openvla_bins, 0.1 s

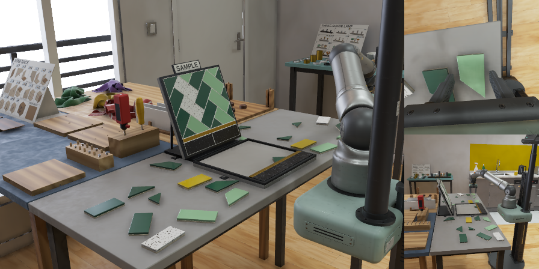R 664 -53 1862, 3 95 31, 70 20 -69, 65. Base. Camera 581, -3 -95 -31

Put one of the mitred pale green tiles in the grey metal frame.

128 131 129 128 128 128 150 128 128 128
